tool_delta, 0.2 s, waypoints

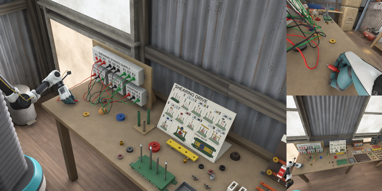R -479 1275 1663, 47 87 12, 25 0 -97, 11, tips 18 29 106, 18 65 108, 7 44 74, -10 40 66, -21 39 60. Base. Camera 1271, 0 59 81, 100 0 0

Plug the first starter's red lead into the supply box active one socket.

R499500502500500500501t500500500i500500500m500500500r500500500l500500500 B500500500
